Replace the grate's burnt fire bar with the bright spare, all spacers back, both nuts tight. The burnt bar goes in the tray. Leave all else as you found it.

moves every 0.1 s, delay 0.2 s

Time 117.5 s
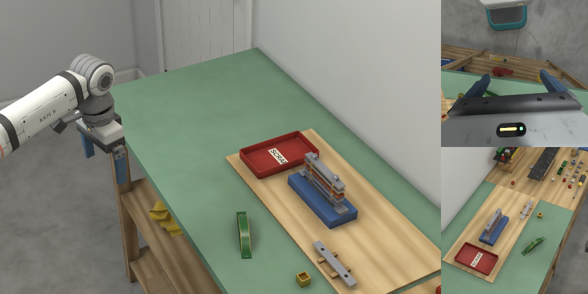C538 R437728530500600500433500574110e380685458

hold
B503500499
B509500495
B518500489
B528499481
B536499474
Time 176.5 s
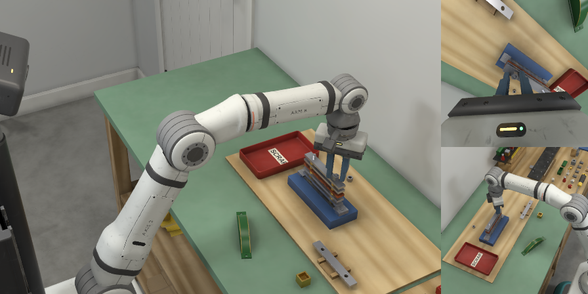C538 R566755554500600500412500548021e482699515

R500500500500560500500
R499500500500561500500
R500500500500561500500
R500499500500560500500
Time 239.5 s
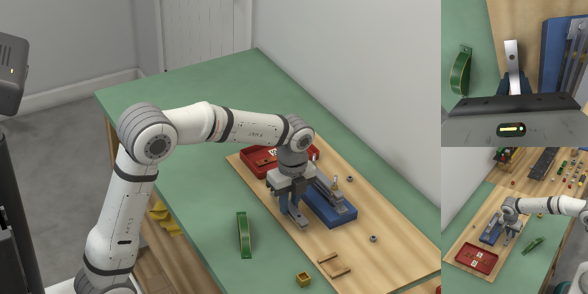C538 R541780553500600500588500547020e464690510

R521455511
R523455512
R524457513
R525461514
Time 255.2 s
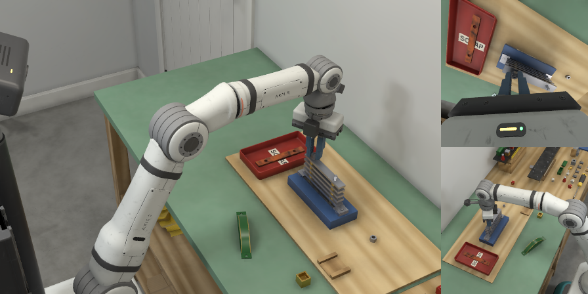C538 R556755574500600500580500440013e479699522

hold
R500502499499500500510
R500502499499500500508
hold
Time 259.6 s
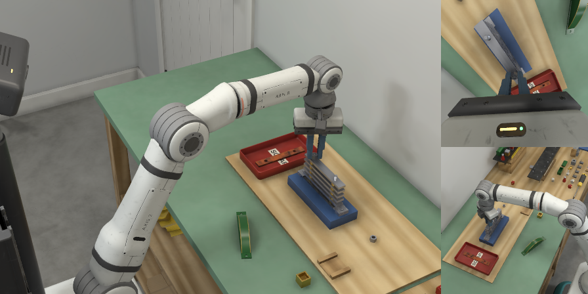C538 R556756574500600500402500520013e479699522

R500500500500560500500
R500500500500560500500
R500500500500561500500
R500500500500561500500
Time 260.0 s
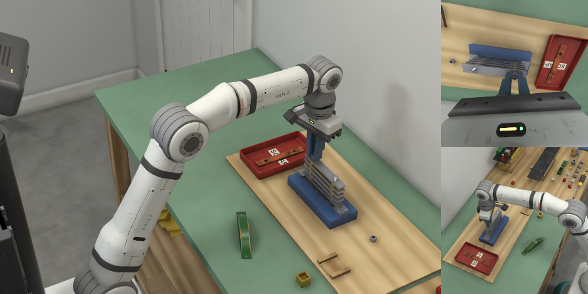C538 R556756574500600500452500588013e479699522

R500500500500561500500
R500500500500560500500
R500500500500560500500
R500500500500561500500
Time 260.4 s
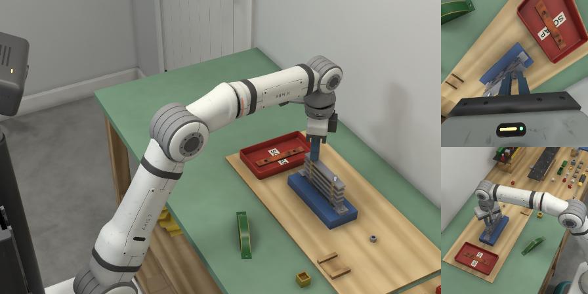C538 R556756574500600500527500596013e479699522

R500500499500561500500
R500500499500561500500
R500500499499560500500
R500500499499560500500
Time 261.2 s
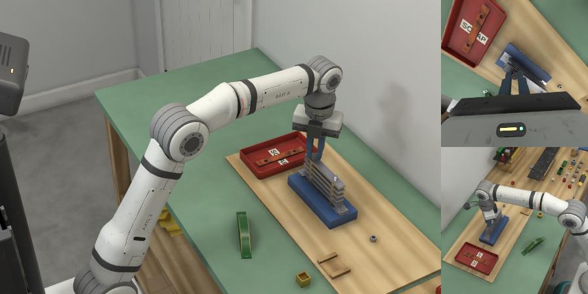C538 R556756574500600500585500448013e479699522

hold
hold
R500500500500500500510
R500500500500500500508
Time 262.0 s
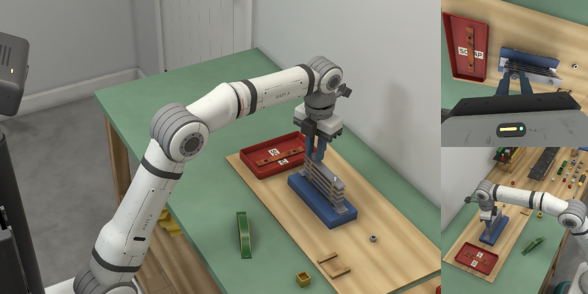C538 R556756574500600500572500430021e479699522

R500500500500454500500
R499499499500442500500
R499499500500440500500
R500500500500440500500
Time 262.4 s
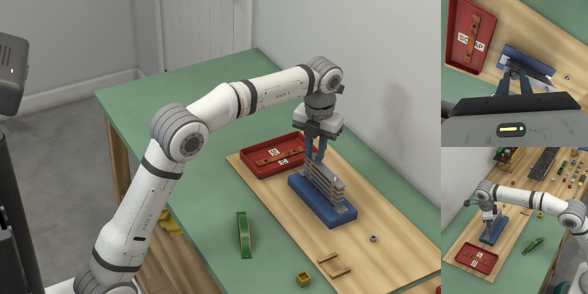C538 R556756574500600500591500458021e479699522

R500500500500439500500
R500500500500439500500
R500499500500440500500
R500500500500440500500
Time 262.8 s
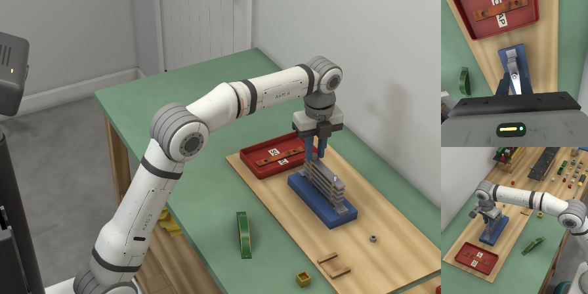C538 R556756574500600500591500542021e479699522

R500500500500439500500
R500500499500439500500
R500500500500440500500
R500500500500440500500
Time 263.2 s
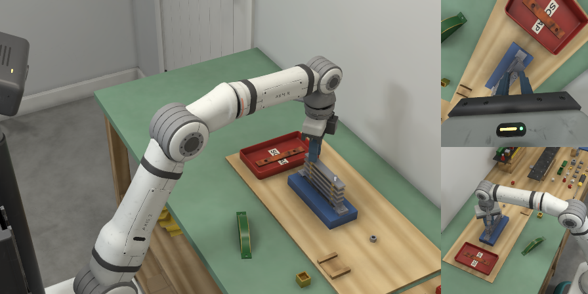C538 R556756574500600500526500597021e479699522

R499499500500439500500
R500499500499439500500
R500500500499440500500
R500500500500440500500
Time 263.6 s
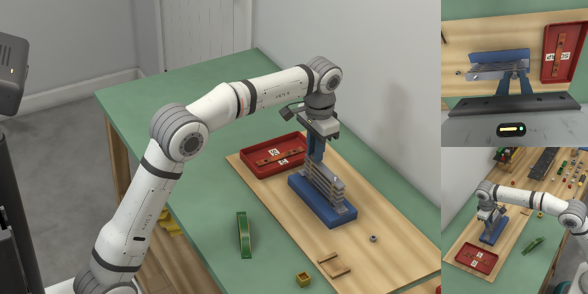C538 R556756574500600501443500582021e479699522

R500500499500439501500
R500499499500439500500
R500500500500439500500
R499500500500440500500
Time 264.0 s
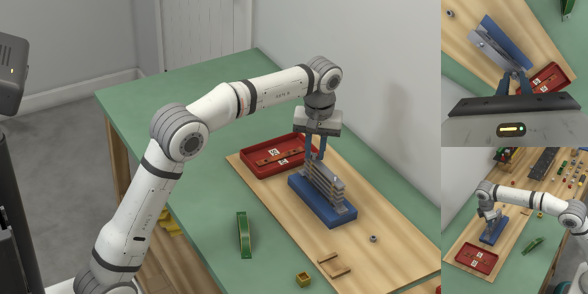C538 R556756574500600500400500498021e479699522

R500500500500440500500
R500500500500439500500
R500499500500443500479
R500499500500464500500
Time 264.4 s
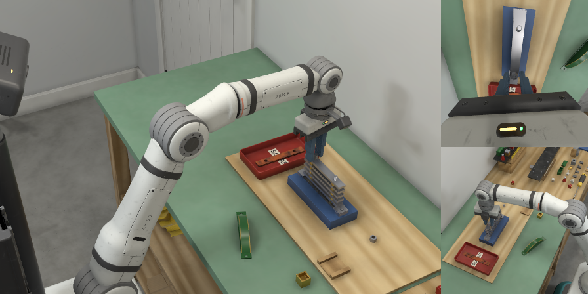C538 R556756574500600500429500430021e479699522

R500500500500486500500
hold
R500500500500504500500
R500500500500525500500
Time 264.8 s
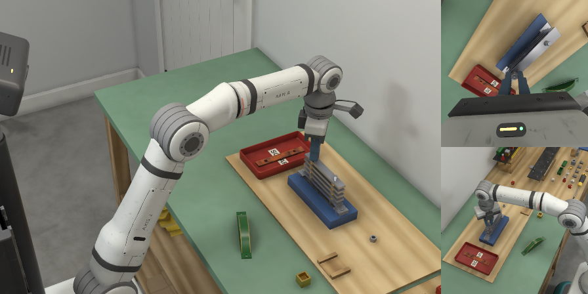C538 R556756574500600500476500403014e479699522

R500500500500547500500
R500500500500558500500
R500500500500560500500
R500500500500560500500
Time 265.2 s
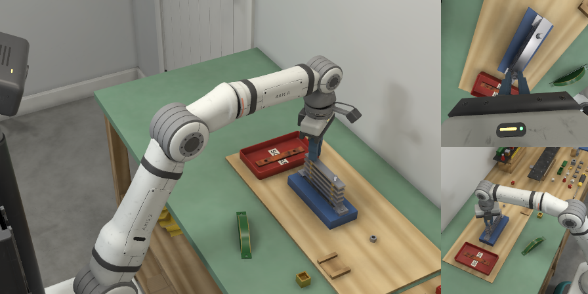C538 R556756574500600500445500416013e479699522

R500500500500560500500
R500500500500561500500
R500500500500561500500
R500500500500560500500
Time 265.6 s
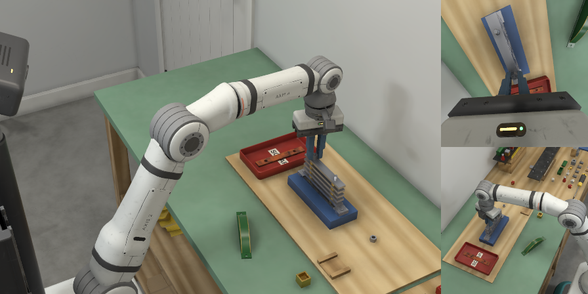C538 R556756574500600500401500487013e479699522

R500500500500560500500
R500500500500561500500
R500500500500561500500
R500500500499561500500
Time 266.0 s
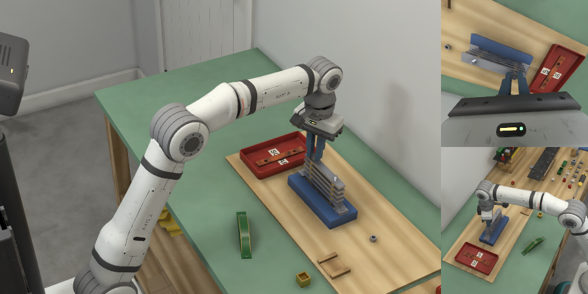C538 R556756574500600500434500575013e479699522

R500500500499560500500
R500500500500560500500
R500500500500561500500
R500500500500561500500
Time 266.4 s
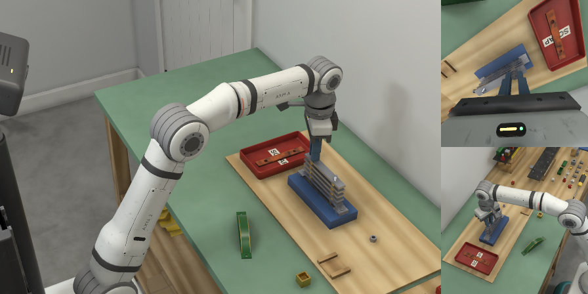C538 R556756574500600500505500600013e479699522

R500500500500561499500
R500500500500560499500
R500500500500560500500
R500500500500561500500
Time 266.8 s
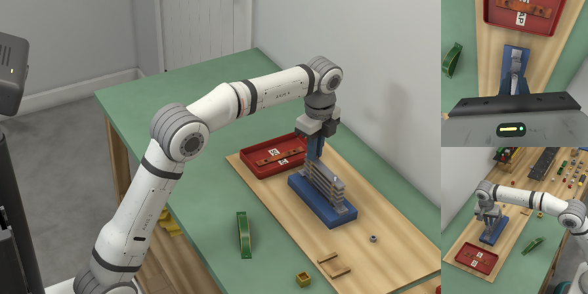C538 R556756574500600500580500560013e479699522

R500500500500561500500
R500500500500560500500
R500500500500556500500
R500500500500537500500
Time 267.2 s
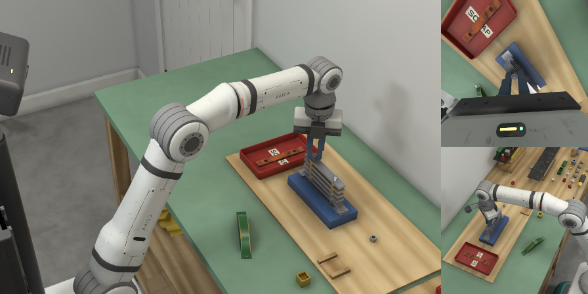C538 R556756574500600500594500467013e479699522

hold
hold
hold
R500500500500500500510
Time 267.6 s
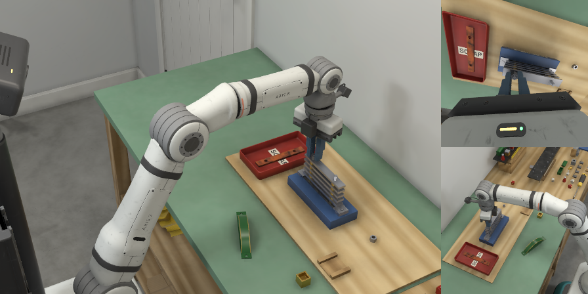C538 R556756574500600500572500431013e479699522

R500500500500500500508
hold
hold
R500500499500487500500
R500500499500464500500
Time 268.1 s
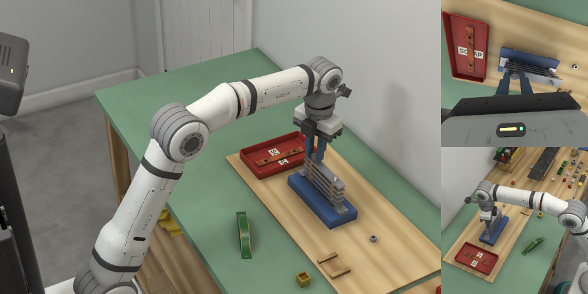C538 R556756574500600500572500431021e479699522

R500500500500447500500
R499499500500440500500
R499499500500439500500
R500500500500439500500
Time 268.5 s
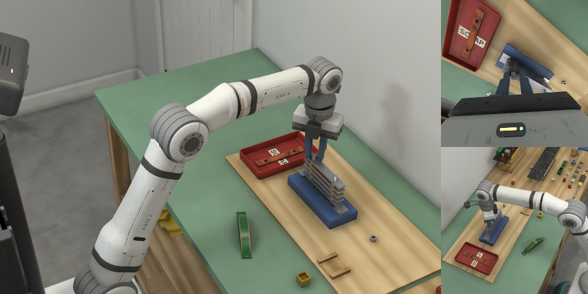C538 R556756574500600500595500468021e479699522

R500500500500440500500
R500500500500440500500
R500499500500439500500
R500500500500439500500
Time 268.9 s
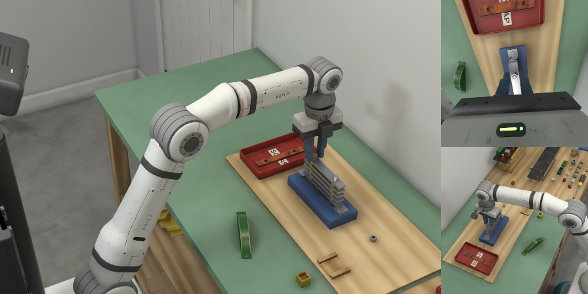C538 R556756574500600500580500561021e479699522

R500500500500440500500
R500500500500440500500
R500500500500439500500
R500500500499439500500
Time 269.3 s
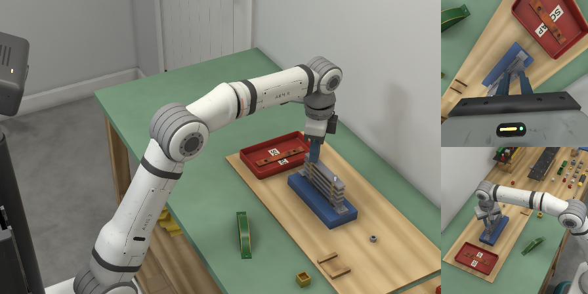C538 R556756574500600500505500600021e479699522

R500499499499440500500
R500499500500440501500
R500500500500439501500
R500500500500439500500
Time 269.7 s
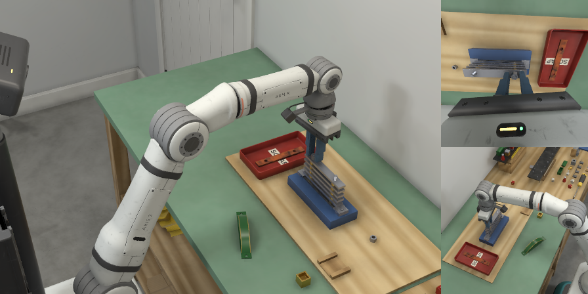C538 R556756574500600500427500568021e479699522

R499500500500440500500
R500500500500440500500
R500500500500439500500
R500500500500439500500
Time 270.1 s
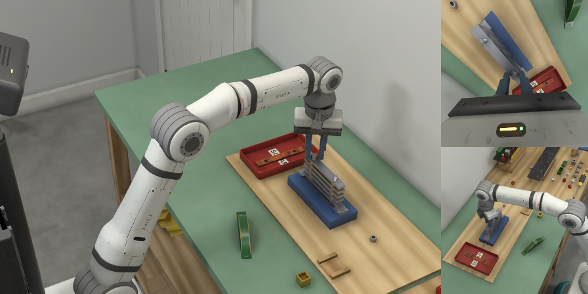C538 R556756574500600500400500498021e479699522

R500499500500440500500
R500500500500440500500
R500500500500452500479
R500500499500475500500
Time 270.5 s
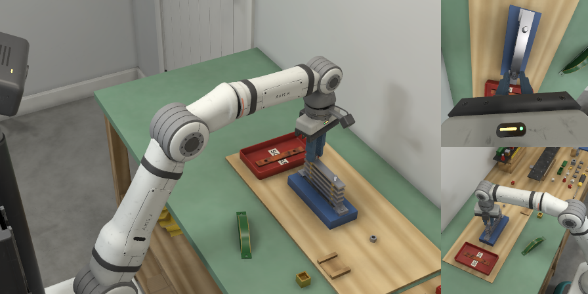C538 R556756574500600500437500422021e479699522

hold
hold
hold
hold
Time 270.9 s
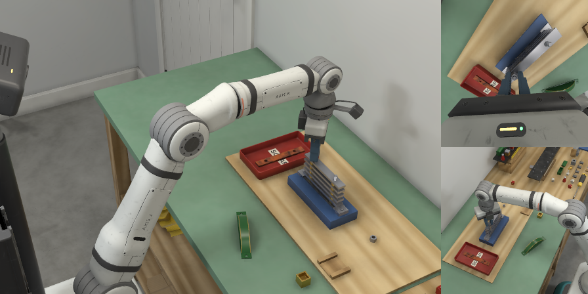C538 R556756574500600500476500403014e479699522

R499499500500513500500
R499499500500536500500
R499499500500554500500
R499500500500560500500
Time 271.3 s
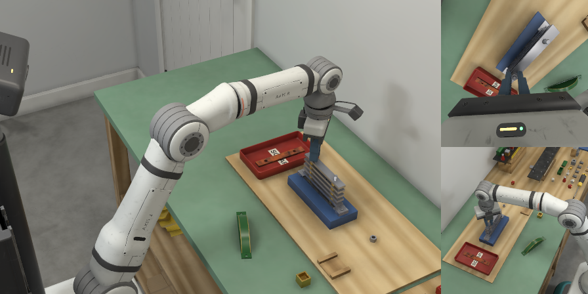C538 R556756574500600500463500407013e479699522

R500500500500560500500
R500500500500560500500
R500500500500561500500
R500500500500561499500
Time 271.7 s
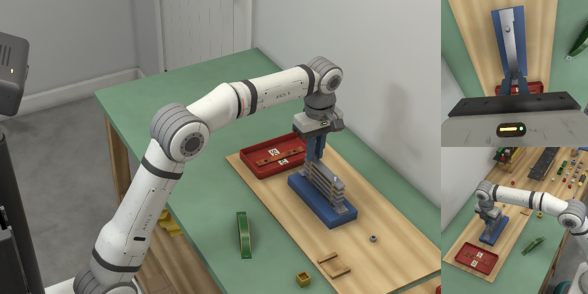C538 R556756574500600500403500476013e479699522

R500500500500561499500
R500500500500560500500
R500500500500560500500
R500500500500561500500
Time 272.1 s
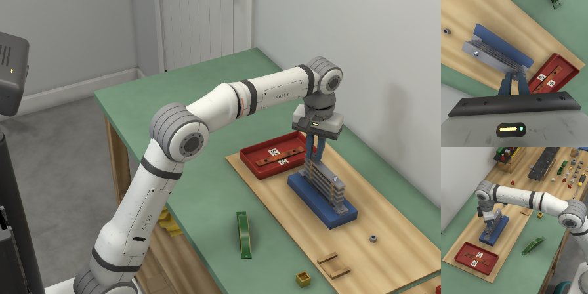C538 R556756574500600500414500551013e479699522

R500500500500561500500
R500500500500561500500
R501500500500560500500
R501500500499560500500
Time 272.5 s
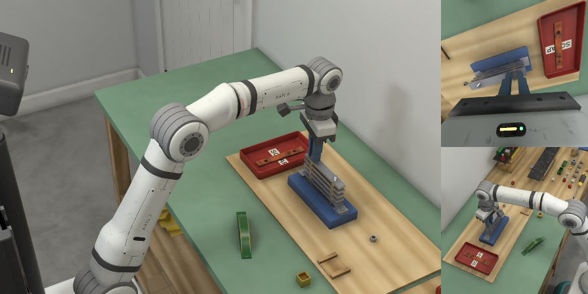C538 R556757574500600500483500599013e479699522

R501500500499561500500
R500500499499561500500
R500500499500561499500
R500500499500560499500
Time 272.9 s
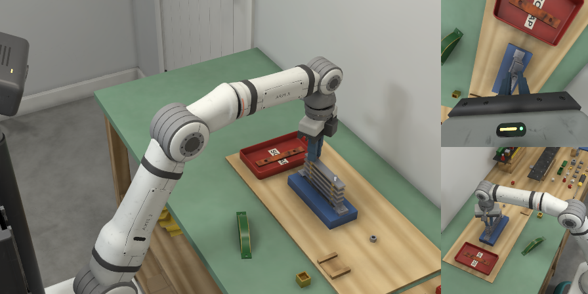C538 R556757574500600500565500576013e479699522

R500500499499560500500
R500500499499561500500
R500500499500561500500
R500500499500560500500
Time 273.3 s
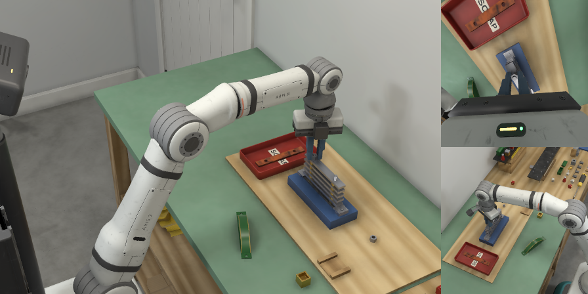C538 R556757575500600500600500500013e479699522

R500500499500547500500
R500500499500525500500
hold
hold
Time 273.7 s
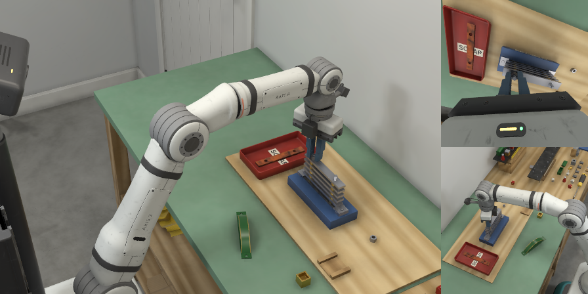C538 R556757574500600500572500431013e479699522

hold
R500499499500499500510
R500499499500499500508
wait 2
R499500500
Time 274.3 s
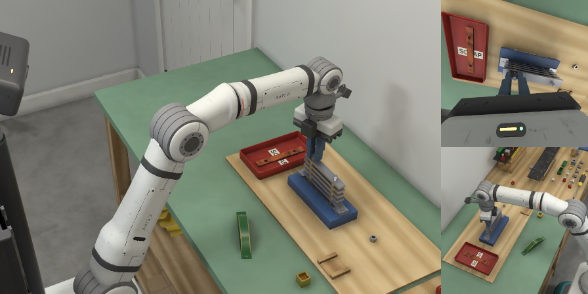C538 R556757574500600500572500430014e479699522

hold
R500500500500487500500
R500499500500464500500
R500499500500447500500
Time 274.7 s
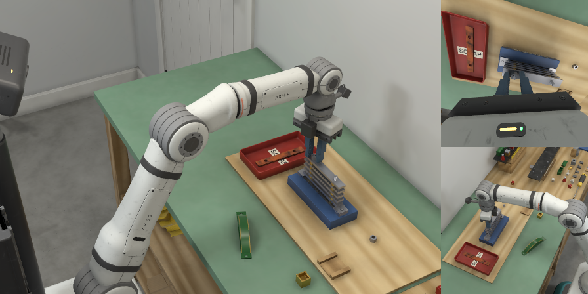C538 R556757574500600500573500432021e479699522

R500499500500440500500
R500499500500439500500
R500500500500439500500
R500500500500440500500
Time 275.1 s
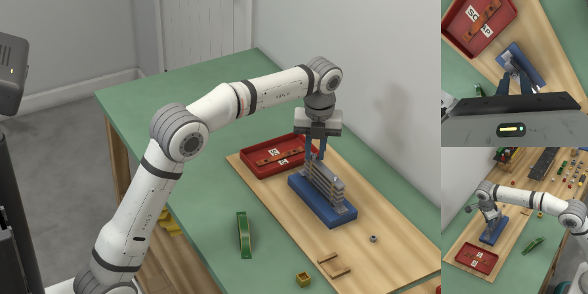C538 R556756574500600500599500511021e479699522

R500500500500440500500
R500499500500440500500
R499499500500439500500
R499500500500439500500
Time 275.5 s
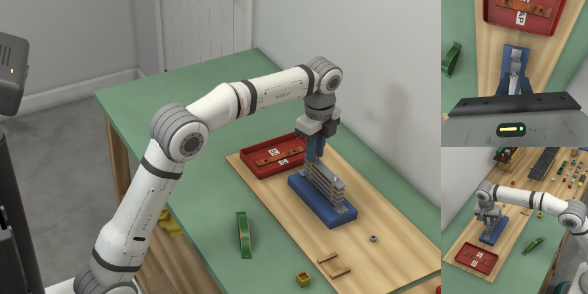C538 R556756574500600500565500576021e479699522

R500500500500439500500
R500500500500440500500
R500500500500440500500
R500500500499439500500
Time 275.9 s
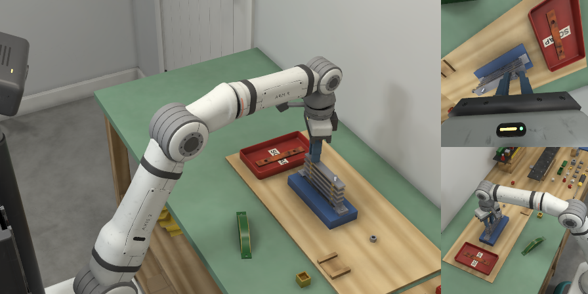C538 R556756574500600500483500598021e479699522

R500499500499439500500
R500500500500440500500
R500500500500440500500
R500500499500439500500
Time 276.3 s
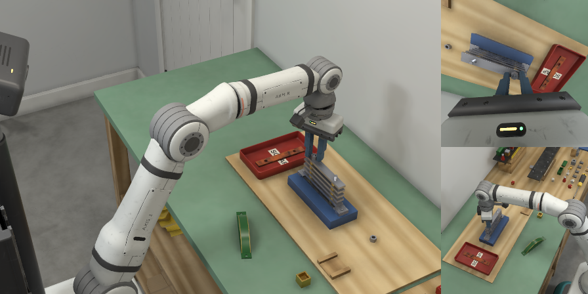C538 R556756574500600500413500550021e479699522

R500499500500439500500
R500499500500440500500
R500500500500440500500
R500501500500439500500
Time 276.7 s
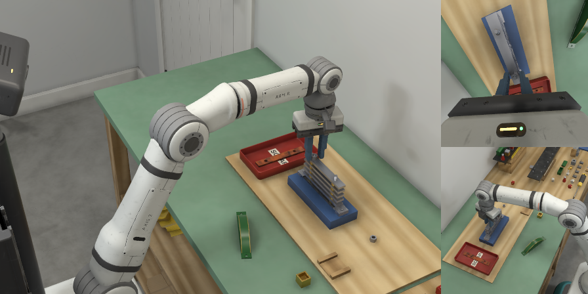C538 R556756574500600500406500466021e479699522

R500501500500439500500
R499500500500453500479
R499500500500476500500
R500500500500493500500
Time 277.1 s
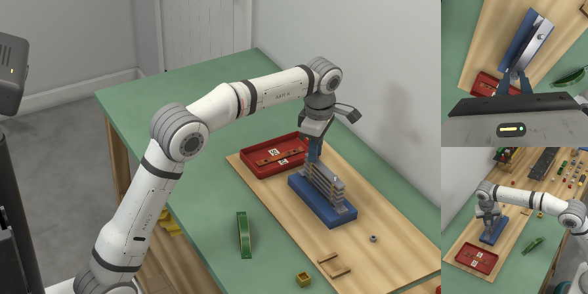C538 R556757574500600500464500407021e479699522

hold
R500500500500513500500
R500500500500536500500
R500500500500553500500
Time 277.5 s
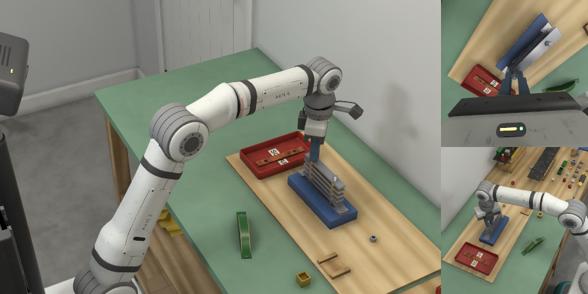C538 R556757574500600500475500403013e479699522

R500500500500559500500
R500500500500559500500
R500500499500560500500
R500500499500560500500
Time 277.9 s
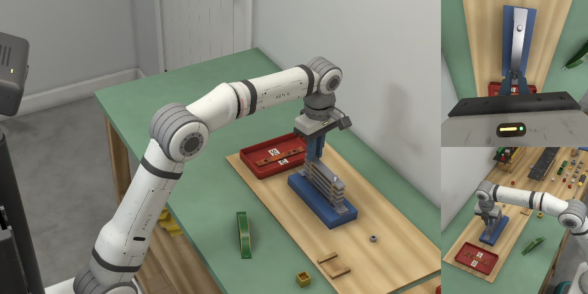C538 R556757574500600500411500455013e479699522

R500500499500560500500
R500500499500559500500
R500500499500559500500
R500500499500560500500
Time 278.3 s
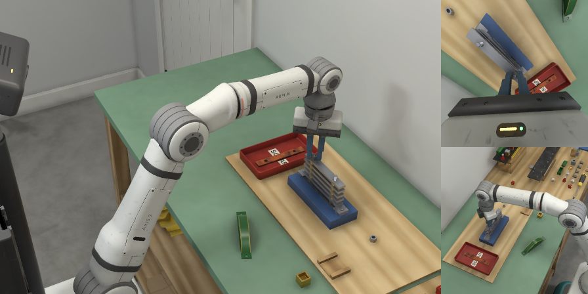C538 R556757574500600500404500528013e479699522

R500500499500560500500
R500500500500560500500
R500500500500560500500
R500500500500559500500
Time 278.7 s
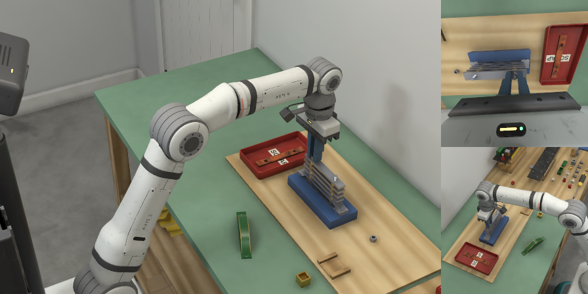C538 R556757574500600500459500591013e479699522

R500500500500559500500
R500500500500560500500
R500500500500560500500
R500500500500554500500
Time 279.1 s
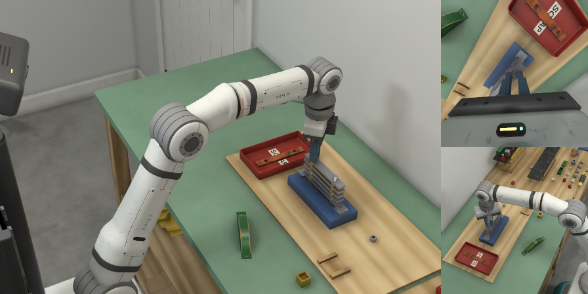C538 R556757574500600500542500591013e479699522

R500500500500543500500
R500500500500535500500
R500500500500532500500
R500500500500532500500
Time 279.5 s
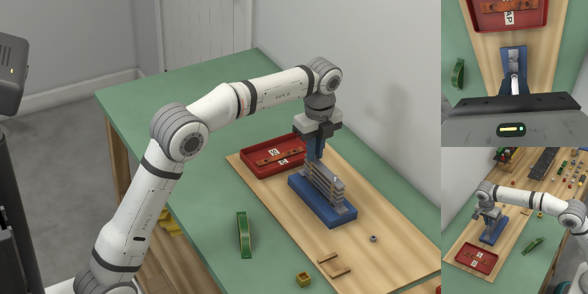C538 R556757574500600500591500542013e479699522

R500500500500532500500
R500500500500532500500
R500500500500532500500
R500500500500526500500
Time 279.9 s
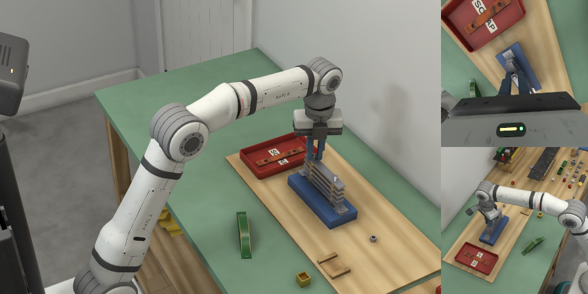C538 R556757574500600500600500494013e479699522

R500500500500514500500
hold
hold
R500500500500501500512
